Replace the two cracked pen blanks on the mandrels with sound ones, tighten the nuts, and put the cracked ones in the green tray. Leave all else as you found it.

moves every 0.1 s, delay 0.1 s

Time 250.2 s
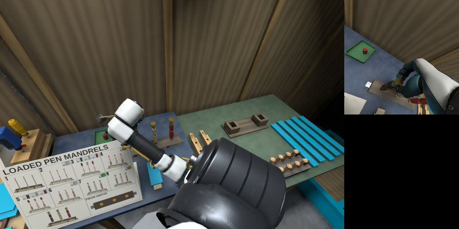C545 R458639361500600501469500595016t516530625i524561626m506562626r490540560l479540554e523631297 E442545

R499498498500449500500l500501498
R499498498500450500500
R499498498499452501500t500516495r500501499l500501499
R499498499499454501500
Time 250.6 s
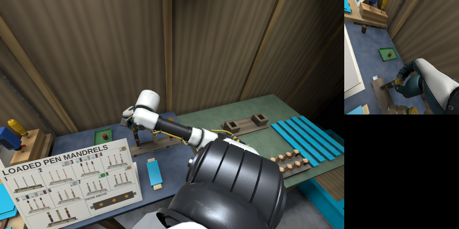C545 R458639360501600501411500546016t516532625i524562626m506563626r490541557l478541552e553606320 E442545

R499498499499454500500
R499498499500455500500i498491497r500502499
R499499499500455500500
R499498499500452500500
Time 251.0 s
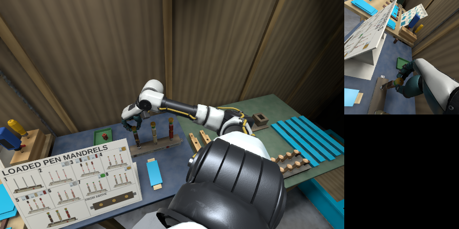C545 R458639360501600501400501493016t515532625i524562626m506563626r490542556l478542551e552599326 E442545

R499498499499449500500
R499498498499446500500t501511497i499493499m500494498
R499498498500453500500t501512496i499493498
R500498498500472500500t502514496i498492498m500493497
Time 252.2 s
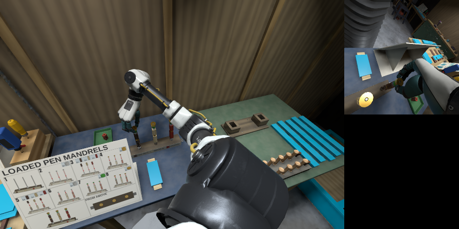C545 R458638359500600500445499416016t515530625i524561626m506562625r490543556l478542551e523607327 E442545

R501498499501545500500t501497500i500503500m500503500
R501498499501551500500t501496500i499505500m500505500
R500499499500551500500t501495500i499507500m500506500r500499504l501498502
R499499499500549501500t500498500m500504500l501497503
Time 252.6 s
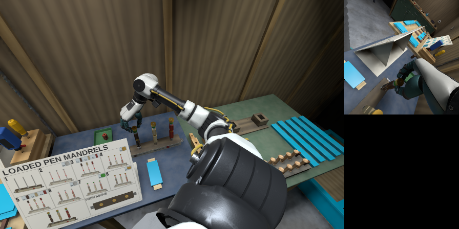C545 R458638360501600500411501454023t515527625i524564626m506565625r490543556l478542551e541603328 E442545

R499499499500547501500i500502500m500501500r500497504l500498505
R498498499501546501500r500499505
R498498499501547501500r500499505l501500503
R498499499501548501500r500500504l501500502
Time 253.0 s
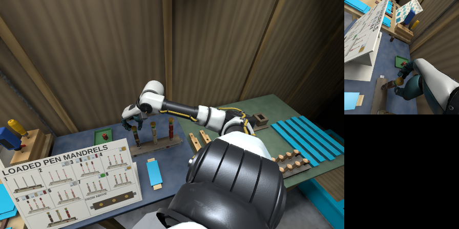C545 R458638360501600500402501518029t515525625i523569626m506569625r490540561l478539556e554599324 E442545

R499499499501549500500
R499499499501549500500l500500502
R499499499500550499500r500500501
R499499499500552499500
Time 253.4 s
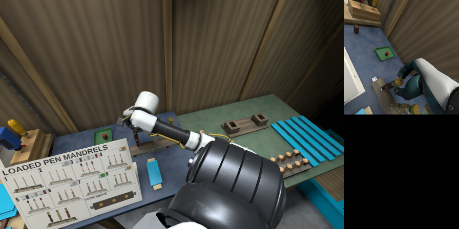C545 R458638360499600500439499580029t515525625i523569626m506568625r490540565l479539559e534626304 E442545

R499499499500552499500
R499499498500553498500
R500499498500554498500
R499499498500552498500
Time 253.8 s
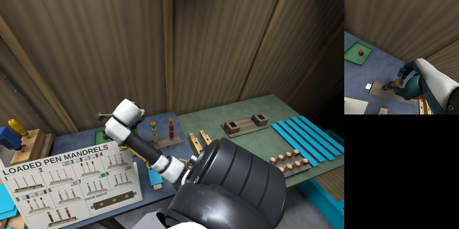C545 R458638360498600500498500600029t515525625i523569626m506568625r490540566l479539559e513632293 E442545

R499498499500535499500
R500498499500516499500
hold
hold
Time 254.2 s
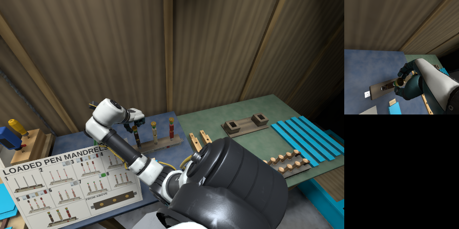C545 R459638360499600500546500589029t515525625i523569626m506568625r490540566l479539559e498630291 E442545

hold
hold
hold
R499498498
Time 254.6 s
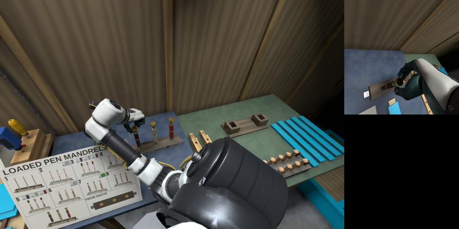C545 R458638360500600500546500589029t515525625i523569626m506568625r490540566l479539559e498630291 E442545

hold
hold
R500499499
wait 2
Rt500507500i500493500m500495500
hold
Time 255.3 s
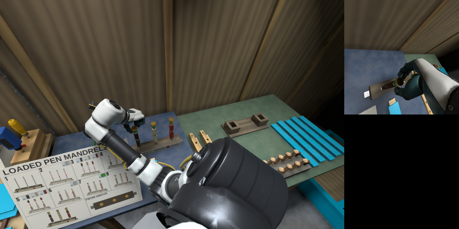C545 R458639360500600500546500589028t515525625i523568626m506568625r490540566l479539559e497630290 E442545

Rt500506500i500493500m500495500
Rt500501499i500497499m500495500
Rt500505498i500496498m500498499
Rt500511497i499494498m500497498r500500498l500501499
Rt501516496i499492498m500495497r500500497l501500497
Rt501517495m500494497l501500497
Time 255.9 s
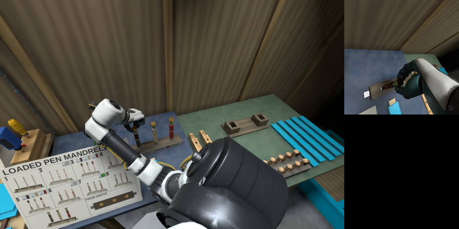C545 R458639360500600500546500589017t515530624i524562626m506563625r491540564l479539558e498630290 E442545

R500498499500491500500i499492497r500500497l501500497
R500498499500471500500r500500497
R501498499500453500500t501515496l500500498
R501497499501445500500i498492498m499493498r499500497l500500498
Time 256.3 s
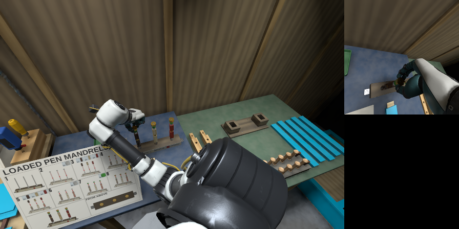C545 R458639360500600500523500597016t515531624i524562625m507563625r491540561l479539555e501631290 E442545

R501497500501445500500
R500498500501447501500r500501497l500501498
R500498499500448501500
R500498499500449500500
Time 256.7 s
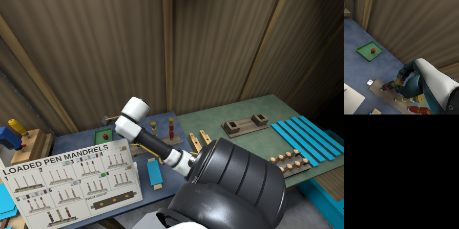C545 R458639360500600501452499588016t516530625i524561626m506562625r490540558l479540553e526629300 E442545

R500498499500450500500m500495498r499501499l500501499
R499498499499451500500
R499498499499452500500
R499498499499454501500m500494497r500501499l500501499
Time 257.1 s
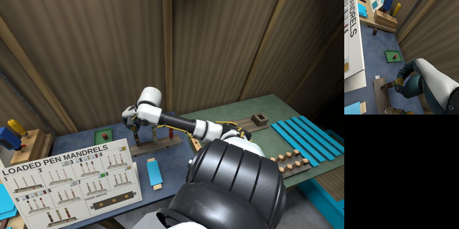C545 R458639360501600501404501529016t515531625i524562626m506563625r490541557l478541552e553603322 E442545

R499498499499455501500
R499498500500456500500
R499498499500453500500
R499498499500450500500
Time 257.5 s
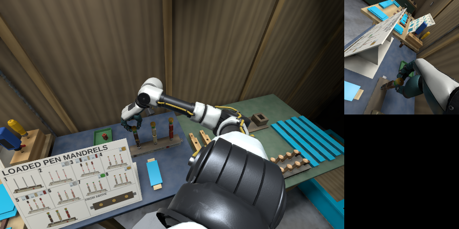C545 R458639360501600501403501476016t515531625i524562626m506563625r490542556l478542551e550599327 E442545

R499498499500447500500
R499498499500447500500
R499498498499463500500
hold
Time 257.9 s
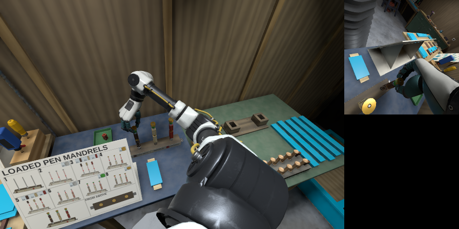C545 R458638360499600500444500417017t516530625i524561626m506562625r490542556l478542551e524607328 E442545

R499498498500497499500
hold
hold
R499498498501506500500t500509498i499496499m500497499
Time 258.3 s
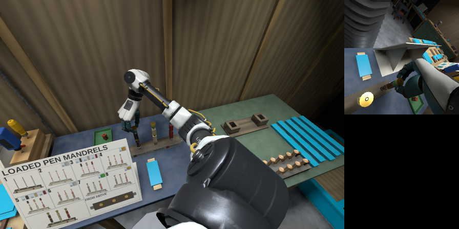C545 R458638360500600500447500415017t516530625i524561626m506562625r490542556l478542551e522607327 E442545

R499498498501515500500t500501500i500499500m500499500
R500498498500531500500t500498500i500502500m500502500
R500499499500544500500t500497500i500504500m500504500
R501499499500551500500t501496499i500508500m500507500r500499502l500499501
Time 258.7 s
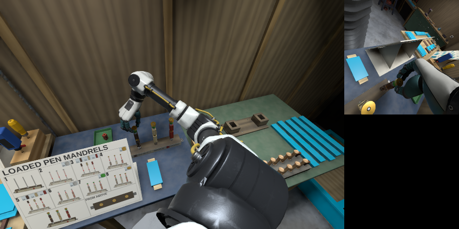C545 R458638360500600500420500439022t515527625i524563626m506564625r490542556l478542551e535605328 E442545

R501499499500551500500t500497499i500506500m500504500r500499504l500498504
R500498499500549501500t500499499l501497504
R499498499500547501500i500500499r500499506l501499505
R499499498501546501500i500499500
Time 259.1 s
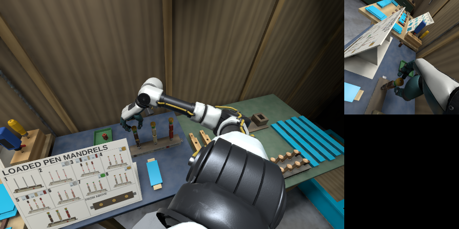C545 R458638360500600500400500494029t516524624i524569626m506568625r490541560l478539555e550599327 E442545

R499499498501547500500r500500504l500500503
R499499499501548500500r500500502
R498499500500549500500r500500502l500500502
R498499500500549500500
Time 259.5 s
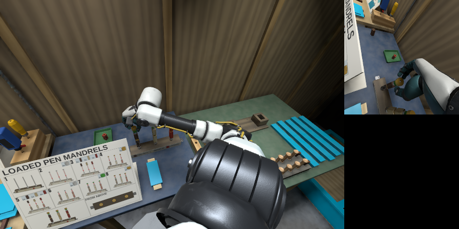C545 R458638360500600500417500555028t516525624i524568626m506568625r490540565l478539558e551608318 E442545

R499499499500551499500
R500499499501552499500
R499500498500552498500
R499500498500553498500
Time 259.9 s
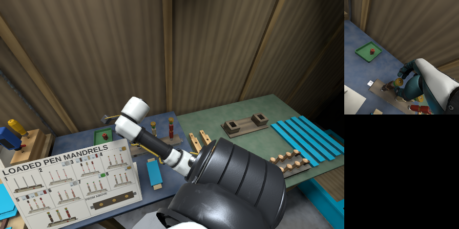C545 R458638360498600500471499596028t516525624i524568626m506568625r490540566l478539559e526629299 E442545

R499499499500554498500
R500499499500553499500
R500498498500536499500
R500498498
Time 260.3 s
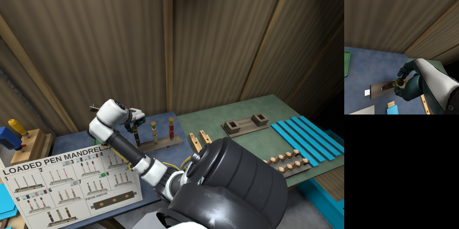C545 R458638360499600500540500592028t516525624i524568626m506568625r490540566l478539559e501631291 E442545

hold
hold
hold
hold
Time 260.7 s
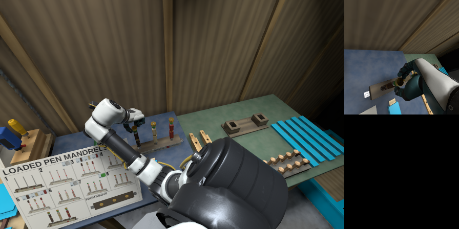C545 R458638360500600500546500589028t516525624i524568626m506568625r490540566l478539559e497630291 E442545

Rt499504500i500494499m500496500
hold
Rt500504500i500494500m500496500
Rt500504500i500501500m500496500
Rt500501500m500496500
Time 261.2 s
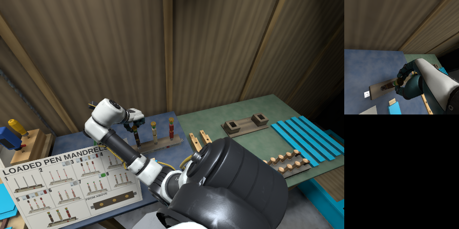C545 R458638360500600500546500589020t515529624i524564625m506563625r490540566l478539559e497630290 E442545

Ri499498500m500501500
Rt501506498i499495499m500498499r500500499l501500499
Rt501508498i499494499r500500497l501500497
R500499499500498500500t501509498m500496499
R500499499500481500500i500494499r500500497l501500497
R501499499500461500500t501509498m500496499r500500497
R501498499501448500500m500496498l500500498
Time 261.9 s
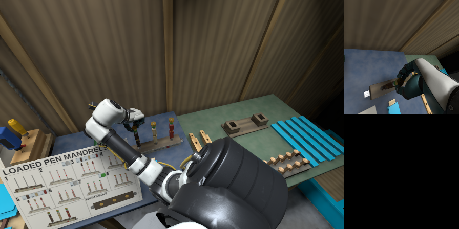C545 R458638360500600500531500595018t515530624i524562626m506563625r490540562l479540556e504631291 E442545

R501498499501445500500t501511497i499494498m500495498r500500497l500500498
R500499499501445500500t500513497i498493498l500500498
R500499499500448500500t500514496r500501497l500501498
R500498499500449500500l500501498
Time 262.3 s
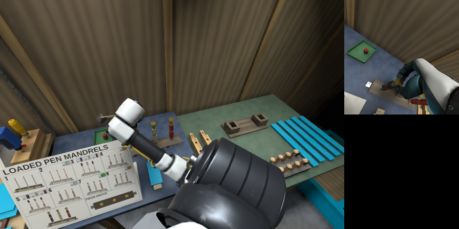C545 R458638360500600501467499595017t516529624i524562626m506562625r490540559l479540554e523631298 E442545

R499499499499449500500i499492497r500501498
R499499498499450500500r500501498l500501499
R499499498499452501500
R499499499499453501500
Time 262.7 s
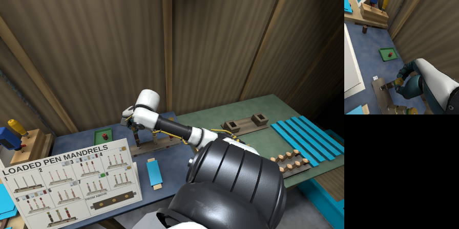C545 R458638360501600501415500552017t515530624i524562625m506562625r490541557l479541552e549611317 E442545

R499498499499455500500m500494498r499502499
R499498500500455500500
R499499499500454500500
R499499499499452501500
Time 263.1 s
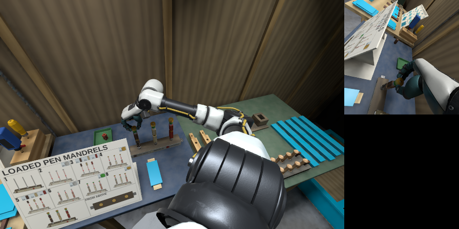C545 R458638360501600501401501484017t515530624i524562625m506563625r490543556l478542551e548600327 E442545

R499498499499449500500
R499498499500446500500
R499498498500454500500
R499498498500473500500
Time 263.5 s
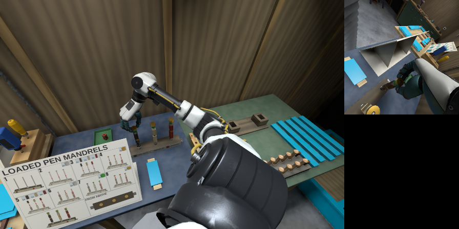C545 R458638360500600500428500431017t515530624i524562625m506562625r490543556l478542551e531606328 E442545

hold
hold
hold
R500498498501506499500t500508498i499496499m500498499
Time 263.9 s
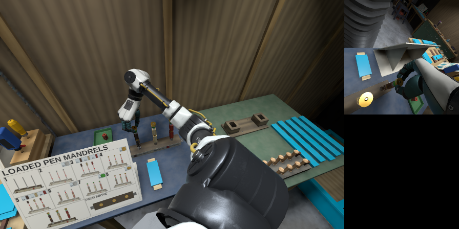C545 R458638360499600500447499415017t515529624i524562625m506561625r490543556l478542551e522607327 E442545

R500498498500515499500t500501500i500499500m500499500
R500499498500531500500t500498500i500502500m500502500
R501499499501545500500t500497500i500505500m500504500
R502499499501551500500m500504500
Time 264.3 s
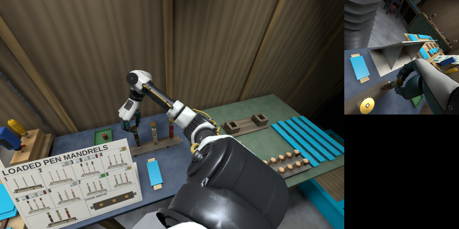C545 R458638360500600500431500427020t515527625i524562625m507562625r490543556l478542551e529606328 E442545

R501498499500551500500
R499498499500549501500
R498498499501547501500
R498499498501546501500
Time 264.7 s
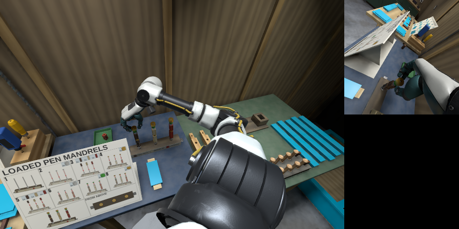C545 R458638360501600500401501486026t515525624i524566625m507566625r490543556l478542551e550599327 E442545

R498499498501547501500i500501500m500502500r500499502l500499502
R499499499501548501500r500500503
R499498500501550500500i500501500l500500502
R499498500500550500500i500501500r500500503l500500503
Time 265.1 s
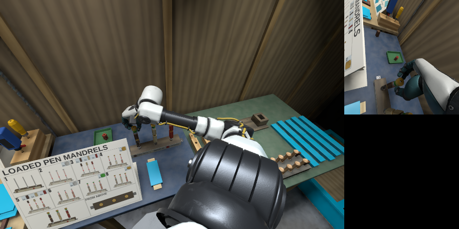C545 R458638360500600500416500555027t515525624i524567625m507568625r490543558l478541553e547614314 E442545

R498498499500551500500r500498506l500500503
R499499499500552499500l501498505
R499499498500553498500r500498503l501498503
R499499498500553498500r500500502l501499503
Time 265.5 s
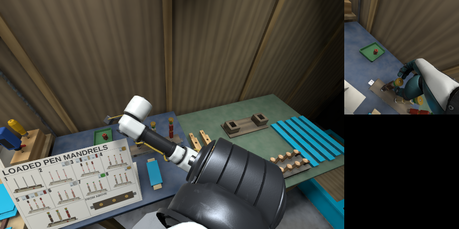C545 R458638360498600499471500596028t515525624i524568625m507568625r490541564l478539558e519631296 E442545

R499499499500553498500r500500502
R500499499500552498500
R500498499501536499500
R500498498501517499500
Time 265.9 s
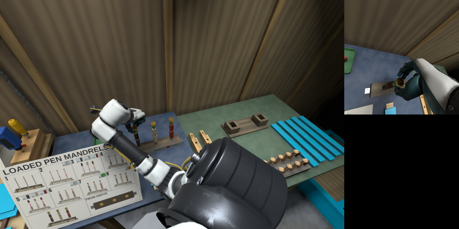C545 R458638360499600499533501594028t515525624i524568625m507568625r490541566l479539560e501631291 E442545

hold
hold
hold
hold
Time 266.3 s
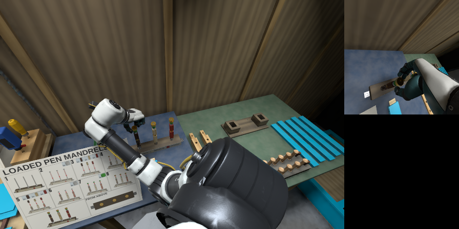C545 R458638360500600500547500589028t515525624i524568625m507568625r490541566l479539560e497630290 E442545

Rt500505500i500496500m500496500
Ri500495500
R500498499t500505500i500495500m500496500
Rt500505500m500496500
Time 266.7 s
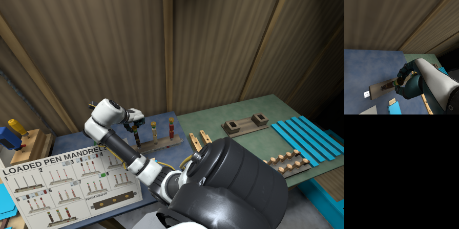C545 R458638360500600500546500589020t515529625i524564626m507564625r490541566l479539560e497630290 E442545

Rt500501500i500499500m499500500
Rt500506498i499497499m500498499r500500499l500500499
Rt501510497i499495498m500496498r500500497l501500497
hold
R500498499500497500500i499494499m500495499r500500497l501501497
R500498499500481500500i499494499r500500497l501500497
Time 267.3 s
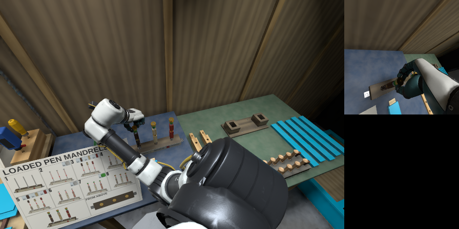C545 R458638360500600500546500589018t515531624i524564625m506563625r490541564l479539557e497630290 E442545

R500498499500461500500l500500498
R501498499500447500500t501510497m500496498r500500497l500500498
R500498499501445500500
R500498500501446500500t500511497r500501497l500501498
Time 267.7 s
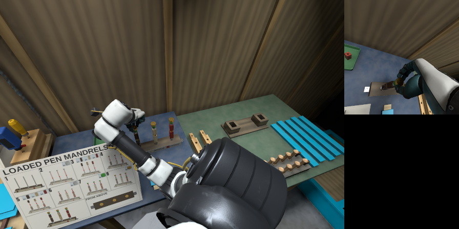C545 R458638360500600500505500600017t515530624i524563626m506562625r490540560l479539554e509632292 E442545

R500498499500448500500t500513496i499493498l500501498
R499498499499449500500t500515496m500496499r500501498
R499498499499451501500r500501498l500501499
R499498498499452501500m499495498l500501499
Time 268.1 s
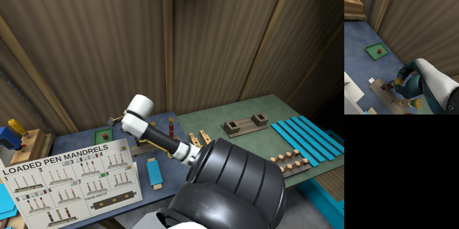C545 R458638360501600501430500572017t516531624i524563625m507562625r490541557l478541552e544618312 E442545

R499498498499453501500r500501499l500501499
R499499499499454501500t500513496i498492498
R499498500499455501500
R499498500500456500500
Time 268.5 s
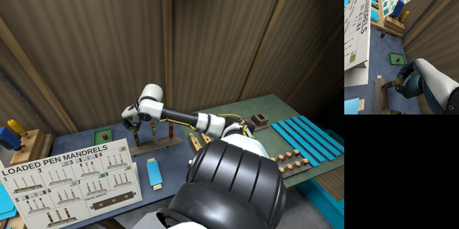C545 R458638359501600500403501523016t515532624i524563626m505563625r490542556l478542551e554601323 E442545

R499499500500455500500
R499499499500452500500
R499498499500449500500
R499498499500446500500
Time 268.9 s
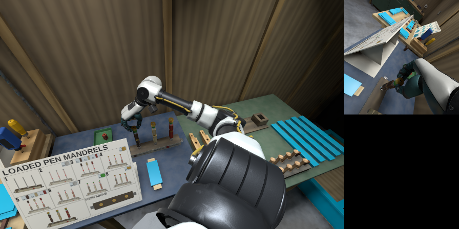C545 R458638360500600501407501462016t515532624i524563626m505562625r490542556l478542551e544601328 E442545

R498498498499452500500
R498498498499471499500
R499498497500489499500
hold
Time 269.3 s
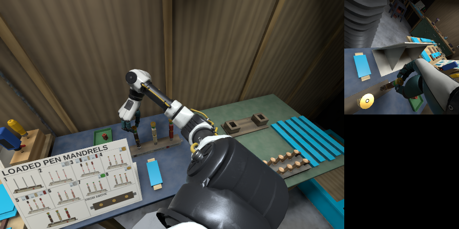C545 R458638360499600499445499416016t516531624i523562626m505561624r490542556l478542551e523607328 E442545

Rt497514496m501497499
Rt498512497i499495498
R499498498500506500500t500505498i500498499m500499499
R499498498500512500500t501500500i500501500m499500500
